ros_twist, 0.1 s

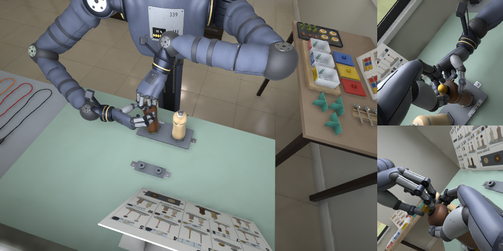R 348 -57 150, -50 86 0, 86 50 1, 47, tips 16 14 124, 24 75 125, 6 75 125, -10 43 56, -22 41 51. L 345 -54 188, -1 0 -100, -80 61 1, 25, tips 15 -27 124, 24 -66 125, 6 -67 125, -10 -40 66, -21 -39 60. Base. Camera 788 42 711, -55 8 -83, 1 100 9

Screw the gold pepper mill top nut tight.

right_twist: {linear: {x: 0.000, y: 0.000, z: 0.000}, angular: {x: 0.00, y: 0.00, z: 0.00}}
right_gripper: {position: 0.032}
right_thumb: {thumb_x: 0.000, thumb_y: 0.000, thumb_z: 0.000}
right_index: {index_x: 0.000, index_y: 0.000, index_z: 0.000}
right_middle: {middle_x: 0.000, middle_y: 0.000, middle_z: 0.000}
right_ring: {ring_x: 0.000, ring_y: 0.000, ring_z: 0.000}
right_little: {little_x: 0.000, little_y: 0.000, little_z: 0.000}
left_twist: {linear: {x: 0.000, y: -0.006, z: 0.005}, angular: {x: 0.04, y: -0.01, z: 2.10}}
left_gripper: {position: 0.024}
left_thumb: {thumb_x: 0.000, thumb_y: 0.000, thumb_z: 0.000}
left_index: {index_x: 0.000, index_y: 0.000, index_z: 0.000}
left_middle: {middle_x: 0.000, middle_y: 0.000, middle_z: 0.000}
left_ring: {ring_x: 0.000, ring_y: 0.000, ring_z: 0.000}
left_little: {little_x: 0.000, little_y: 0.000, little_z: 0.000}
cmd_vel: {linear: {x: 0.000, y: 0.000}, angular: {z: 0.00}}
